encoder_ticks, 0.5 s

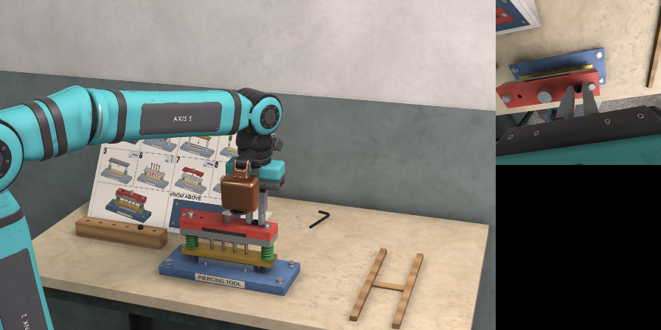R joints 26 -12 112 0 80 147, 481 -207 139, 0 1 -100, 11 -99 -1, 16. Camera -814 -769 776, 86 38 -35, 40 -92 -1
2348,1911,3321,2051,2961,3721,16

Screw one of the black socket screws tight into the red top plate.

2347,1910,3315,2049,2967,2990,16
